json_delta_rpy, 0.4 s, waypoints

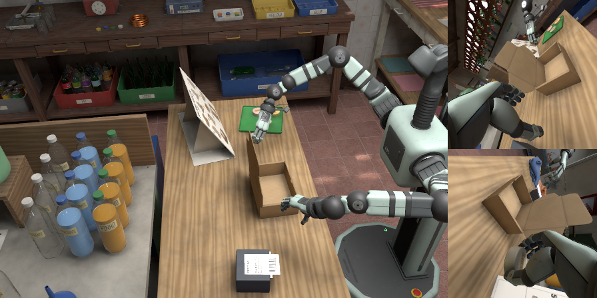R 612 -235 943, 37 -10 -92, 27 96 0, 47, tips 13 10 104, 18 68 105, 3 70 106, -10 66 102. L 562 246 993, 20 -15 -97, -55 80 -24, 61, tips 12 -2 105, 18 -76 105, 3 -76 105, -11 -76 102. Base. Camera 831 1120 2069, -4 -75 -65, -99 9 -5

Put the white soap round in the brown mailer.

{"right": {"position": {"x": 0.5, "y": 148.9, "z": 4.7}, "rotation": {"roll": 0.1, "pitch": 0.3, "yaw": 8.4}, "grip": 0.40, "thumb": {"thumb_x": -0.5, "thumb_y": 17.9, "thumb_z": -2.9}, "index": {"index_x": -0.5, "index_y": -8.8, "index_z": -0.7}, "middle": {"middle_x": 0.4, "middle_y": -7.7, "middle_z": -1.2}, "ring": {"ring_x": -0.3, "ring_y": -1.5, "ring_z": -0.2}}, "left": {"position": {"x": -0.2, "y": 0.6, "z": 0.0}, "rotation": {"roll": -0.1, "pitch": 0.0, "yaw": 0.0}, "thumb": {"thumb_x": 0.1, "thumb_y": 0.1, "thumb_z": 0.0}, "index": {"index_x": 0.0, "index_y": -0.1, "index_z": 0.0}, "middle": {"middle_x": 0.0, "middle_y": -0.6, "middle_z": 0.0}, "ring": {"ring_x": 0.0, "ring_y": -0.5, "ring_z": 0.0}}}
